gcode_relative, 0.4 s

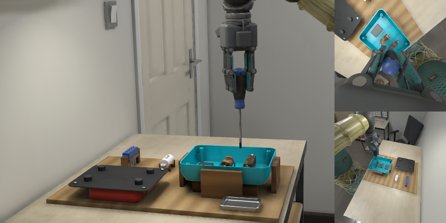R 563 29 1124, 0 0 -100, -90 -44 0, 31. Base. Camera 394 1362 1339, 25 -95 -20, -97 -25 -4

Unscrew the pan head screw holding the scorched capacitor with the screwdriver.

G91 G1 X13.7 Y16.4 Z-0.2 A0.2 B0.1 C-49.6 S0.0
